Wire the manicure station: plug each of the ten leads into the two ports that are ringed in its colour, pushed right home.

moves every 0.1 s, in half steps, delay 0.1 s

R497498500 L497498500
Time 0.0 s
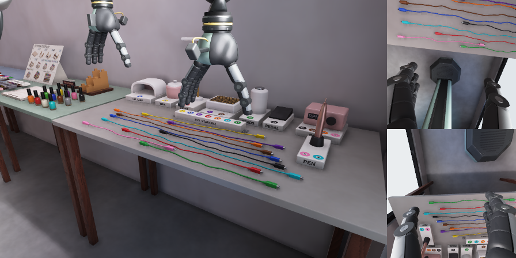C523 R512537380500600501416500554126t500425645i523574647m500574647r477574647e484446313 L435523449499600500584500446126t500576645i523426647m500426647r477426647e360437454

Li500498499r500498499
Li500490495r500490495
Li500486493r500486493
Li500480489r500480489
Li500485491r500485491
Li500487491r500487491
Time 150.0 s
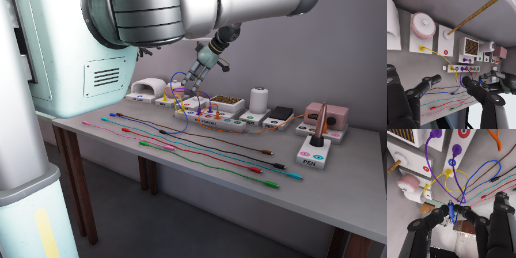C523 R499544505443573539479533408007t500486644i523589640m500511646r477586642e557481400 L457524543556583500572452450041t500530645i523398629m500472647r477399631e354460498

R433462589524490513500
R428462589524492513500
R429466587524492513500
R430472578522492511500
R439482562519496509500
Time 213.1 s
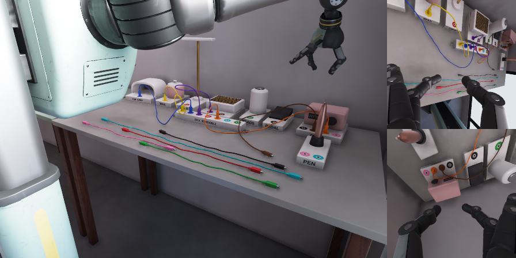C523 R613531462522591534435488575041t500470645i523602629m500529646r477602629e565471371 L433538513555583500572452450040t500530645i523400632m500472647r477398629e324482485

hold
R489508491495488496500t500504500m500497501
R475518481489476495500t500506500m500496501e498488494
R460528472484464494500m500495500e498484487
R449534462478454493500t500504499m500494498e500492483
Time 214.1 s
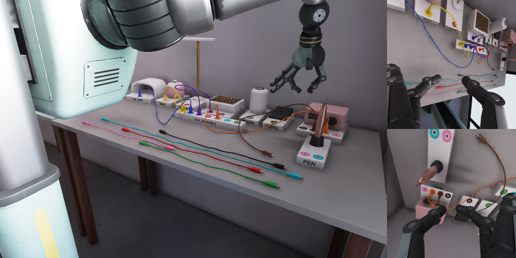C523 R591547446513597520403508524015t500482643i523598633m500514644r477600631e566469361 L433538512555583500572452450040t500530645i523400632m500472647r477398629e324482485

R417552441481446501500i500504496m500508503e504512478
R422558445482446503500t500497501i500504496r500502498e504514485
R426568447483446504500
R435578453483446504500i500502498r500503498
R446584462486448505500r500503497
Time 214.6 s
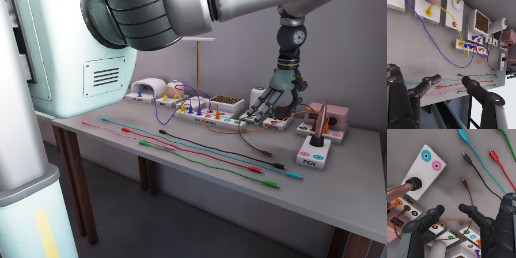C523 R570564431505600508404507472028t500477645i523599632m500522647r477600631e567472354 L433538512555583500572452450040t500530645i523400632m500472647r477398629e324482485

R464580474487454506500r500502498
R480570485492462506500
R493554493493474505500i500503498
R498540497497482502500
R499524498i500504496
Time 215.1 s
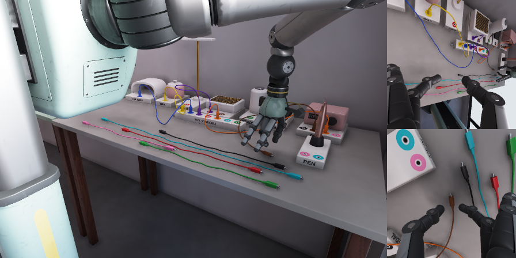C523 R563584426499600499421499439028t500477645i523599632m500522647r477603629e568480360 L433538513555583500572452450040t500530645i523400632m500472647r477398629e324482485

R500512497500498500500i500503497
hold
R499500498
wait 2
R499506498t500504500m500496500
R499516498t500504499m500493498r500499501
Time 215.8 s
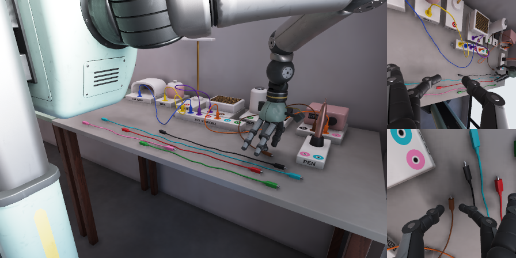C523 R563586426499600499422499438028t500477645i523602629m500522647r477603629e568481361 L433538513555583500572452450040t500530645i523400632m500472647r477398629e324482485

R498520497t500518494i500496503m500473489r500495504
R498518497t500502500i500501500m500498500r500499500
R499518498500498500500t500506498i500500501m500493498r500499500
R499518498t500495502i500502498m500511505r500503498e500516507
R499514498r500501499e501520504
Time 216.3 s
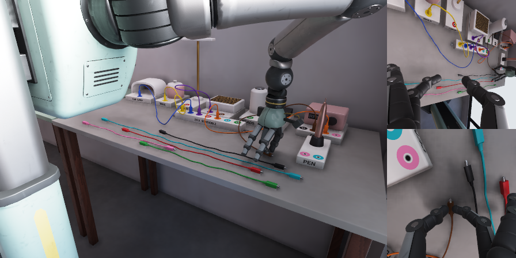C523 R563591426499600499422499438007t500485643i523602629m500510644r477600631e568483362 L433538512555583500572452450040t500530645i523400632m500472647r477398629e324482485

R499508498t500496502i500501499r500501499e502518499
Ri500504496
Rt500496502i500504496
Rm500502501
Ri500504496
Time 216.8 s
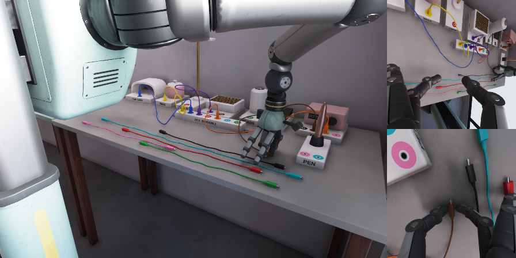C523 R562593426499600499422499437014t500484644i523600632m500516646r477602629e569486362 L433538512555583500572452450040t500530645i523400632m500472647r477398629e324483485

Rt500498502i500503497m500500501
Rt500502501m500496500
Rt500503501m500495500
Rt500504501m500495500
Rt500499501m500499500
Rt500504498i500502498m500491496r500499501
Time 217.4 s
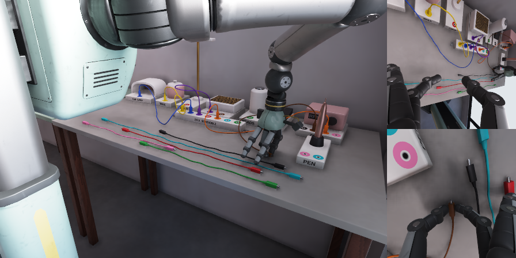C523 R563593426500600499422499437010t500486645i523599632m500513647r477602629e569486362 L433538512555583500572452450040t500530645i523400632m500472647r477398629e324482485

Rt500509496i500499501m500483492r500497503
Rt500514494i500496503m500478489r500495504
Ri500494504m500480490r500494505
Ri500494505m500480490r500494505
Ri500493504r500494505
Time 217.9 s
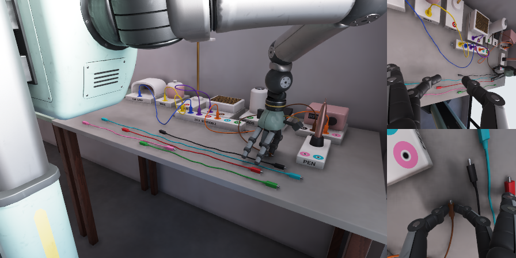C523 R563593426500600500422499437006t500487644i523595636m500511646r477598633e569486362 L433538513555583500572452450040t500530645i523400632m500472647r477398629e324483485

Rt500513494i500493504r500493505
Ri500493504r500493504
R497502495i500493504r500493504 L502498499
R497488495i500493504r500493504 L514496495499500498500
R498470497i500494503r500493504 L531492488496498498500
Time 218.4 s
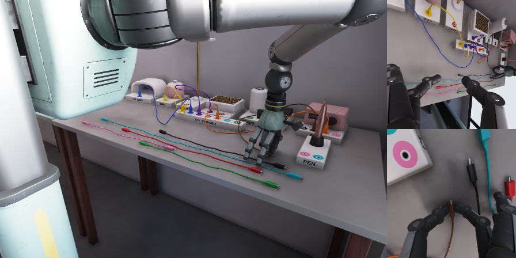C523 R563593426500600499422499437006t500487644i523585642m500511646r477588639e569486362 L433538513555583500572452450040t500530645i523400632m500472647r477398629e324482485

R496448508505494507500r500493503 L549486483496494498500
R492432520510484515500i500497501r500494503 L567484480495492496500e543462531
R480422538518474522500 L585480475492492496500
R473418556526470526500 L598476473492492496500
R467418567528466527500 L606476470492492496500
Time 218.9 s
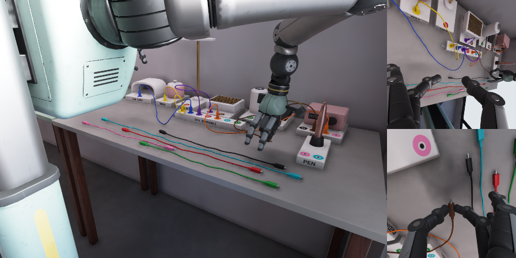C523 R559576432487599508432497427006t500487644i523578645m500511646r477579644e568480356 L451534508558582499574447458040t500530645i523400632m500472647r477398629e339472494

R466426570530466525500 L604476471494492495500
R461426576533466526500 L606474470494492495500
R461428576534468525500 L605474468492492496500e599464526
R462430575537470521500e498492521 L602476468492494496500e596466518
R462430575539470521500 L603474469494494495500e598474514
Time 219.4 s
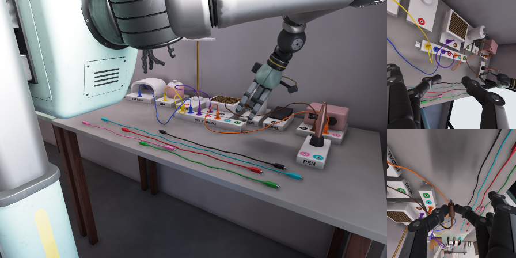C523 R550558451462589526455507411006t500487644i523578645m500511646r477578645e568479358 L477528501560580498575443466040t500530645i523400632m500472647r477398629e359465502

R461430574541472520500 L603478469493492493500e600482510
R461434574540474518500 L599484467492492496500
R456434577544476518500 L586490469492494496500
R451442576543478516500 L568498472495496496500
R449458563538482512500 L546504478498496497500
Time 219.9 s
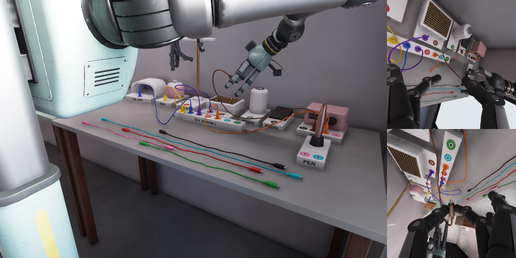C523 R539539472439567542476535410006t500487644i523578645m500511646r477578645e568479364 L505524493563578496575438475040t500530645i523400632m500472647r477398629e385459504

R449472553534486510500 L531506481498496497500
R459488536525492507500 L516506489
R467496523516496506500 L507502493
R476500514
R486500508
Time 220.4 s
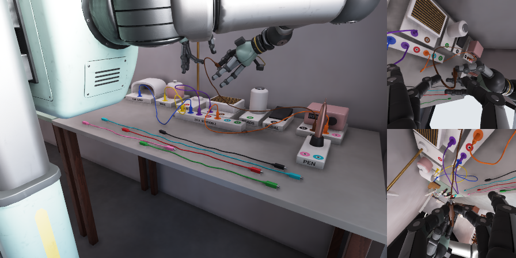C523 R528533485428549550482556419006t500487644i523578645m500511646r477578645e568486370 L514525489564577496574437478040t500530645i523400632m500472647r477398629e394460503

L497498500
R496500498
hold
hold
R497498500 Lm500501499
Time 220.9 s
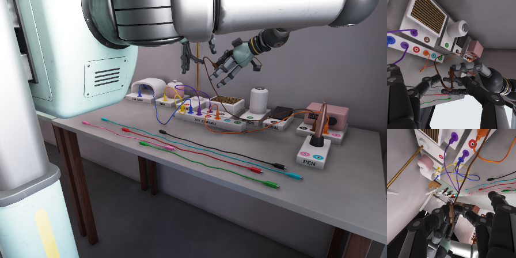C523 R526533486428548550482557420006t500487644i523578645m500511646r477578645e568487370 L514525489564576496574437478041t500530645i523400632m500472647r477398629e394460503

hold
hold
hold
hold
L496498501m500501500
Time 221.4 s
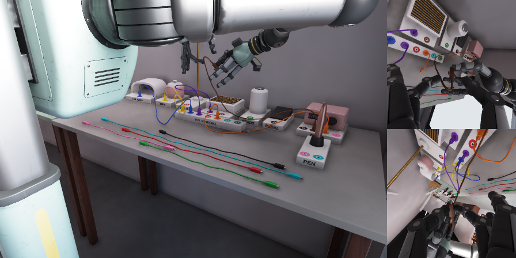C523 R526533487428548550482557420006t500487644i523578645m500511646r477578645e568487370 L514525489564577496574437478040t500530645i523400632m500472646r477398629e394460503

hold
Lm500500501
hold
hold
hold
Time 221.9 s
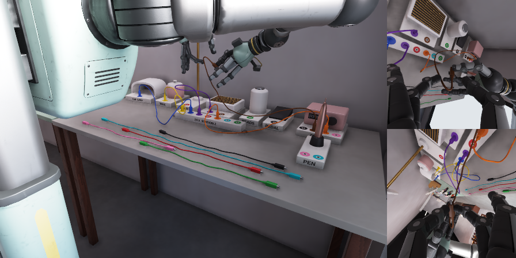C523 R526533487428548550482557420006t500487644i523578645m500511646r477578645e568487370 L513525489564576496574437478040t500530645i523400632m500472647r477398629e393460504

hold
hold
hold
hold
hold
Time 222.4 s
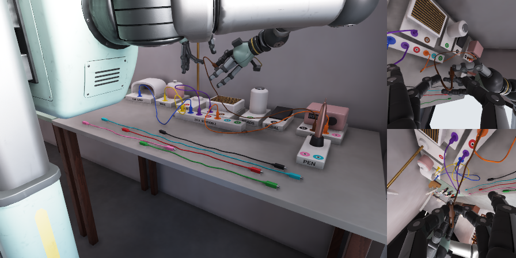C523 R526533487428548550482557420006t500487644i523578645m500511646r477578645e568487370 L513525489564576496574437478040t500530645i523400632m500472647r477398629e393460504

hold
L505506494504504502500t500498500i500497497m500504499
L513514491506508505500t500495500m500506499
L518518490507508507500m500506500
L516518491507506507500t500495500m500505500
